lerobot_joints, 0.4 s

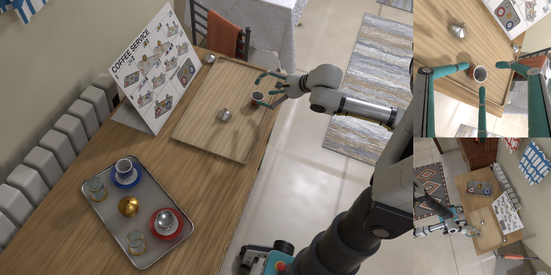R joints -36 17 11 121 -1 -47 91, 367 -475 100, 64 -26 -72, 0 -94 34, 67, tips 0 -40 199, 35 20 200, -34 20 200. Torso joints 513. Base. Camera 263 473 1049, 18 -57 -80, -93 -37 5
{"j1.pos": -36.2, "j2.pos": 16.6, "j3.pos": 11.2, "j4.pos": 121.4, "j5.pos": -0.8, "j6.pos": -47.1, "j7.pos": 90.8, "grip.pos": 38, "thumb_x.pos": 0.0, "thumb_y.pos": -39.8, "thumb_z.pos": 199.5, "index_x.pos": 34.8, "index_y.pos": 20.0, "index_z.pos": 200.0, "middle_x.pos": -34.2, "middle_y.pos": 20.0, "middle_z.pos": 199.8, "t1.pos": 513.3, "forward.pos": 0.0, "left.pos": 0.0, "turn_left.pos": 0.0}

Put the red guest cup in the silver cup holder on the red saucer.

{"j1.pos": -36.4, "j2.pos": 15.9, "j3.pos": 12.9, "j4.pos": 119.9, "j5.pos": -0.9, "j6.pos": -46.2, "j7.pos": 91.4, "grip.pos": 38, "thumb_x.pos": 0.0, "thumb_y.pos": -40.0, "thumb_z.pos": 199.5, "index_x.pos": 34.6, "index_y.pos": 19.7, "index_z.pos": 200.0, "middle_x.pos": -33.9, "middle_y.pos": 20.1, "middle_z.pos": 199.8, "t1.pos": 513.3, "forward.pos": 0.0, "left.pos": 0.1, "turn_left.pos": 0.0}
